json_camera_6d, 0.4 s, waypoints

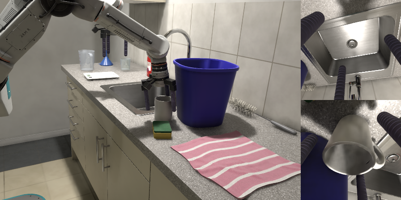R 55 23 1096, 11 93 35, -98 15 -10, 116. L -193 -240 1330, -4 95 32, -48 -30 83, 116. Camera 1342, 4 -95 -32
{"right": {"position": [0.055, 0.023, 1.096], "rotation": [0.150, 0.335, -0.930, -0.983, 0.154, -0.103], "gripper": 0.116}, "left": {"position": [-0.193, -0.240, 1.330], "rotation": [-0.878, 0.118, -0.465, -0.478, -0.298, 0.826], "gripper": 0.116}}

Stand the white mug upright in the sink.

{"right": {"position": [0.055, 0.025, 1.096], "rotation": [0.149, 0.337, -0.930, -0.983, 0.155, -0.102], "gripper": 0.076}, "left": {"position": [-0.194, -0.241, 1.331], "rotation": [-0.877, 0.119, -0.465, -0.478, -0.297, 0.827], "gripper": 0.116}}
